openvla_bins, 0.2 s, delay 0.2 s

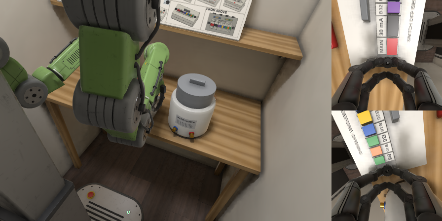R -56 -18 859, -9 73 68, 58 -52 63, 17, tips 18 -14 146, 18 18 146, -18 5 145, -18 -4 145. L -305 -104 920, -8 73 68, -36 61 -70, 16, tips 20 18 146, 18 -14 145, -18 -5 145, -18 4 145. Base. Camera 1442, 8 -73 -68

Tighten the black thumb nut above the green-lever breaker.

128 129 127 126 144 142 4 128 128 128 128 128 128 128 128 128 128 128 128 128 128 128 128 128 128 2 128 128 128 128 128 128 128 128 128 128 128 128 128 128 128
